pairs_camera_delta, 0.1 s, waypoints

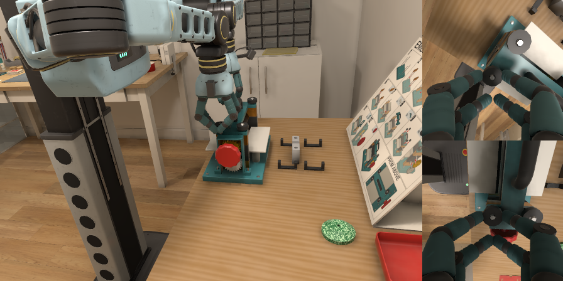R 18 -33 743, 10 88 46, 98 0 -21, 21, tips 18 -18 130, 19 19 131, -19 6 125, -19 -5 126. L 47 -119 897, 10 88 46, 35 40 -85, 22, tips 19 18 131, 19 -20 131, -19 -8 127, -19 9 127. Base. Camera 1257, -10 -88 -46

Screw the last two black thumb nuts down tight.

R: position x=-13 y=-3 z=+8 rotation rx=+5.2 ry=+44.8 rz=+23.4 grip=-14 thumb thumb_x=+1 thumb_y=+8 thumb_z=-2 index index_x=+0 index_y=-13 index_z=-4 middle middle_x=+0 middle_y=+2 middle_z=+2 ring ring_x=+0 ring_y=-2 ring_z=+1 | L: position x=+1 y=-8 z=+13 rotation rx=+4.9 ry=+45.1 rz=+23.4 grip=-15 thumb thumb_x=+0 thumb_y=-7 thumb_z=-2 index index_x=+0 index_y=+12 index_z=-4 middle middle_x=+0 middle_y=+0 middle_z=+1 ring ring_x=+0 ring_y=+2 ring_z=+1 | base forward=+0 left=+0 turn_left=+0.0
